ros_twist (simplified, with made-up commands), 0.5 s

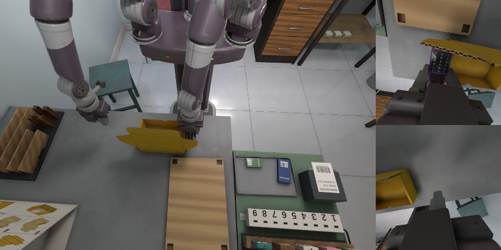R 394 -338 153, 0 -1 -100, -1 -100 1, 0. L 394 13 118, 1 1 -100, 1 -100 -1, 46. Base. Camera 713 34 799, -45 -4 -89, -7 100 -1

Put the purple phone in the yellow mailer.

right_twist: {linear: {x: 0.000, y: -0.001, z: 0.000}, angular: {x: 0.00, y: 0.00, z: 0.00}}
right_gripper: {position: 0.000}
left_twist: {linear: {x: 0.007, y: -0.125, z: -0.033}, angular: {x: 0.00, y: 0.00, z: 0.00}}
left_gripper: {position: 0.038}
cmd_vel: {linear: {x: 0.000, y: 0.000}, angular: {z: 0.000}}
